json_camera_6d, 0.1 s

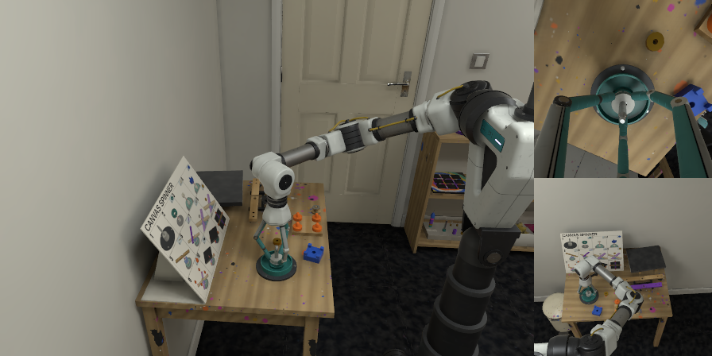R 29 250 1285, 0 87 50, 100 4 -7, 33, tips 0 -21 199, 19 11 199, -22 13 199. Base. Camera 900, 0 -87 -50
{"arm": {"position": [0.029, 0.250, 1.285], "rotation": [0.077, -0.497, 0.864, 0.997, 0.039, -0.066], "gripper": 0.033, "thumb": [0.000, -0.021, 0.199], "index": [0.019, 0.011, 0.199], "middle": [-0.022, 0.013, 0.199]}, "base": [0.000, 0.000, 0.000]}

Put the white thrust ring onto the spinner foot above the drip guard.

{"arm": {"position": [0.029, 0.250, 1.285], "rotation": [0.077, -0.498, 0.864, 0.997, 0.039, -0.066], "gripper": 0.035, "thumb": [0.000, -0.023, 0.199], "index": [0.020, 0.012, 0.199], "middle": [-0.023, 0.014, 0.199]}, "base": [0.000, 0.000, 0.000]}
